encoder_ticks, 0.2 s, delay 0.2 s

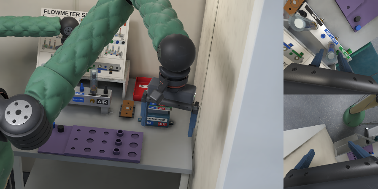R joints 121 14 53 130 50 90 26, 80 -649 564, 0 0 -100, 0 100 0, 110. L joints 84 21 -86 90 84 -91 -62, 809 -57 203, 0 0 -100, -75 66 0, 46. Torso joints 765. Base. Camera -871 -811 1272, 82 20 -54, 28 -96 7
3424,2208,2649,3526,2611,3077,2343,110,3001,2284,1065,3075,3001,1012,1342,46,765,0,0,2048

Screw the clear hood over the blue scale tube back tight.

3425,2208,2649,3526,2611,3077,2343,110,2993,2283,1062,3073,2994,1017,1341,40,765,0,0,2048
